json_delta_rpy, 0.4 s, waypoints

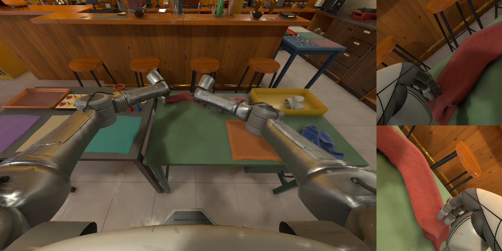R 827 -128 836, -6 -28 -96, 100 4 -7, 74, tips 11 6 134, 25 96 136, 7 96 135, -11 97 132. L 848 163 835, -10 0 -100, -99 3 10, 70, tips 12 -8 134, 25 -94 135, 6 -94 135, -12 -95 131. Base. Head 0 50. Camera 132 6 1415, 64 0 -77, 0 -100 0

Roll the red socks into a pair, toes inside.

{"right": {"position": {"x": 4.5, "y": 9.7, "z": -4.9}, "rotation": {"roll": -1.3, "pitch": 0.9, "yaw": 0.0}, "grip": 0.71, "thumb": {"thumb_x": -0.2, "thumb_y": 0.1, "thumb_z": 0.0}, "index": {"index_x": 0.0, "index_y": 0.2, "index_z": 0.0}, "middle": {"middle_x": -0.1, "middle_y": -0.5, "middle_z": 0.0}, "ring": {"ring_x": 0.1, "ring_y": -0.6, "ring_z": 0.0}}, "left": {"position": {"x": 2.0, "y": -3.1, "z": -3.5}, "rotation": {"roll": -0.1, "pitch": 1.4, "yaw": 0.3}, "thumb": {"thumb_x": -0.2, "thumb_y": 0.1, "thumb_z": 0.0}, "index": {"index_x": 0.0, "index_y": -0.2, "index_z": 0.0}, "middle": {"middle_x": 0.0, "middle_y": -0.2, "middle_z": 0.0}, "ring": {"ring_x": 0.0, "ring_y": -0.2, "ring_z": 0.0}}, "base": {"forward": 0.1, "left": 0.0, "turn_left": 0.0}}
